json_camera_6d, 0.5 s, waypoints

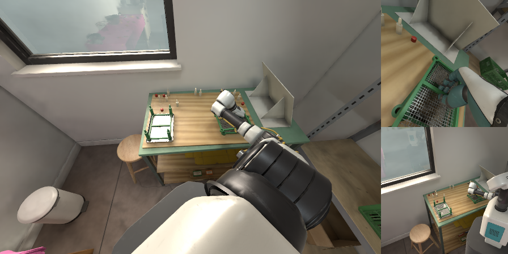R 287 -51 840, 0 62 79, 99 -10 8, 6, tips 15 35 125, 24 55 126, 7 56 125, -10 41 60, -21 41 54. Base. Head -40 52. Camera 705, 0 -61 -79
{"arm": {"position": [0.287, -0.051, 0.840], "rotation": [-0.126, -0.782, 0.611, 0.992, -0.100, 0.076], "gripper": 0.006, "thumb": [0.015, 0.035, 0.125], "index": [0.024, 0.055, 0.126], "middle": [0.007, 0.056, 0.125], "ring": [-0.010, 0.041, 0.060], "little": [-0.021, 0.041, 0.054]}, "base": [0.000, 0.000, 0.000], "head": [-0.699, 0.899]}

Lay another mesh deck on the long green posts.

{"arm": {"position": [0.166, -0.077, 0.811], "rotation": [-0.482, -0.690, 0.540, 0.876, -0.381, 0.295], "gripper": 0.000, "thumb": [0.016, 0.043, 0.122], "index": [0.023, 0.051, 0.124], "middle": [0.006, 0.053, 0.124], "ring": [-0.010, 0.042, 0.057], "little": [-0.021, 0.041, 0.053]}, "base": [0.000, 0.000, -0.001], "head": [-0.698, 0.899]}
